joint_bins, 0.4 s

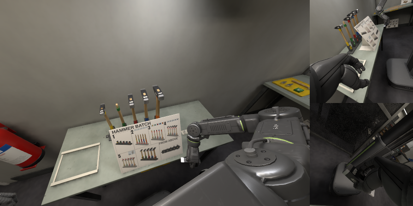R joints 36 78 -83 116 96 -69 -123, 209 -305 117, 0 3 -100, -87 49 1, 21, tips 13 22 105, 20 55 105, 5 55 106, -8 36 47, -19 36 42. L joints 16 90 -44 87 136 -67 -70, 340 442 236, -34 -18 -92, -57 82 4, 23, tips 13 -21 105, 20 -58 105, 5 -57 105, -8 -34 55, -18 -33 49. Torso joints 807. Base. Head -25 44. Camera 126 -35 762, 65 -31 -70, -43 -90 0

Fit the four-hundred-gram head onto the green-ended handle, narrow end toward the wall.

148 120 153 136 168 127 180 19 128 128 128 128 128 128 128 128 128 128 128 128 128 128 128 128 128 128 128 128 128 128 74 128 128 128 128 128 128 128 128 128 128 128 128 128 128 128 128 128 128 128 128 128
